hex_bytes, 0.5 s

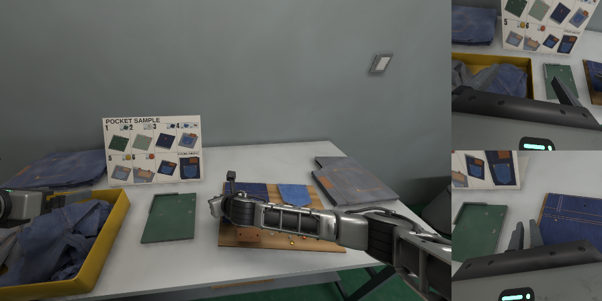R -23 487 405, -32 63 71, 92 0 40, 14. L -416 335 295, 7 61 79, 100 0 -8, 110. Base. Camera 1361, 0 57 82, 100 0 0

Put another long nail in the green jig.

61ED155435E57519DAE06800800800800800800000800800800
